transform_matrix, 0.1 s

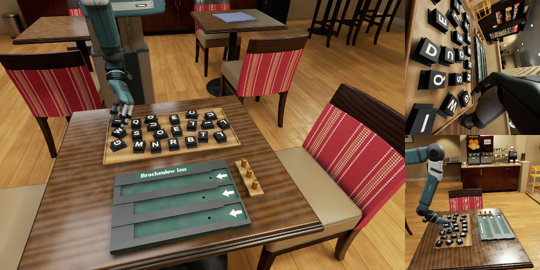R 416 -56 827, 26 -47 -84, 88 48 0, 32, tips 15 15 125, 15 79 125, 6 44 75. Camera 1182 -1 1328, -74 25 -62, 32 95 1
matrix: -0.405 0.875 0.265 0.416 0.737 0.483 -0.472 -0.056 -0.541 0.004 -0.841 0.827; gripper: 0.032; thumb: 0.015 0.015 0.125; index: 0.015 0.079 0.125; middle: 0.006 0.044 0.075

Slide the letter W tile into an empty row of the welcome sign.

matrix: -0.394 0.881 0.262 0.414 0.735 0.473 -0.486 -0.064 -0.552 0.001 -0.834 0.816; gripper: 0.031; thumb: 0.015 0.015 0.124; middle: 0.006 0.043 0.074
